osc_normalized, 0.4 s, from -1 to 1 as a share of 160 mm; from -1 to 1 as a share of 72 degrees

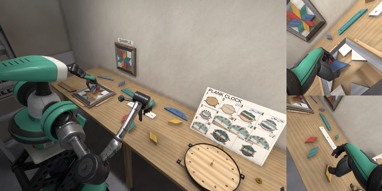R 395 -426 181, -1 0 -100, 87 49 -1, 40, tips 15 19 124, 24 74 126, 6 74 125, -10 41 66, -21 39 60. L 478 196 78, 0 -1 -100, -98 20 0, 21, tips 15 -22 124, 15 -71 125, 6 -44 63, -10 -42 56, -22 -41 51. Base. Camera -97 -832 764, 64 52 -57, 64 -77 2

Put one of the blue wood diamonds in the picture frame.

[0.000, 0.000, 0.000, 0.000, 0.000, 0.000, 0.18, 0.000, 0.000, 0.000, 0.000, 0.000, 0.000, 0.000, 0.000, 0.000, 0.000, 0.000, 0.000, 0.000, 0.000, 0.000, 0.076, 0.243, -0.037, 0.000, 0.004, 0.123, 0.89, 0.000, 0.000, 0.000, 0.000, 0.000, 0.000, 0.000, 0.000, 0.000, 0.000, 0.000, 0.000, 0.000, 0.000, 0.000, 0.000, 0.000, 0.000]
